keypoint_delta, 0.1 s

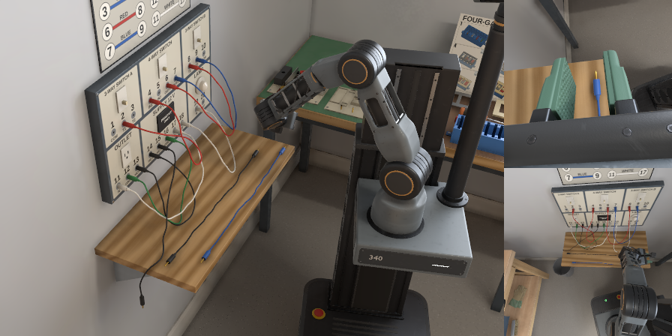R 132 1073 1626, 31 57 76, 92 2 -39, 30. Base. Camera 1213, 2 62 79, 100 -3 0

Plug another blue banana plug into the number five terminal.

R494551500510496502509494499 B500500500
